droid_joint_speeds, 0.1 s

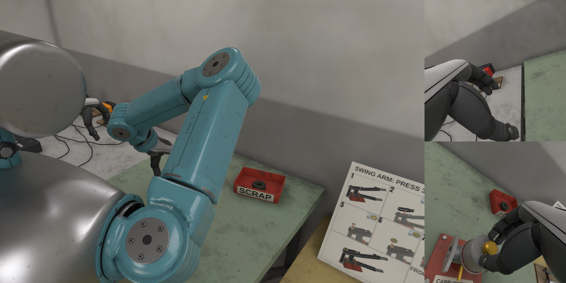R joints 134 9 -117 114 88 -87 139, 459 -72 979, 0 0 -100, 75 -66 0, 31, tips 15 24 125, 21 69 125, 4 70 125. L joints 74 50 -46 122 48 -86 67, 555 200 1043, 22 -24 -94, -97 -13 -19, 70, tips 16 -4 124, 22 -89 125, 4 -89 125. Torso joints 247. Base. Camera -172 -392 1460, 84 26 -47, 30 -95 1

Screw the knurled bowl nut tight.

[0.10, 0.73, -0.14, 0.67, -0.99, 1.02, -1.56, 0.68, 0.000, 0.000, 0.000, 0.000, 0.000, 0.000, 0.000, 0.000, 0.000, 0.01, 0.00, 0.01, 0.01, 0.01, -0.01, 0.00, 0.27, 0.000, 0.000, 0.000, 0.000, 0.000, 0.000, 0.000, 0.000, 0.000, -0.005, 0.000, 0.000, 0.00]
